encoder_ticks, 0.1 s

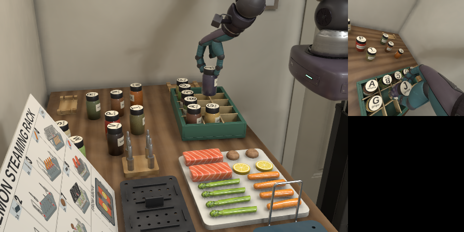R joints 65 40 78 138 84 -66 -52, 393 -72 1050, 0 0 -100, 61 -79 0, 34, tips 15 21 124, 23 69 125, 7 70 125, -10 42 56, -22 42 51. Torso joints 805. Base. Camera 632 997 1408, -11 -90 -43, -99 12 1
2789,2503,2931,3614,3005,1293,1459,34,15,21,124,23,69,125,7,70,125,-10,42,56,-22,42,51,805,0,0,2048

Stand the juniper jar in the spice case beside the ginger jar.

2763,2521,2900,3616,2980,1289,1482,19,16,37,120,23,63,124,6,63,123,-10,43,56,-22,42,51,805,0,0,2048
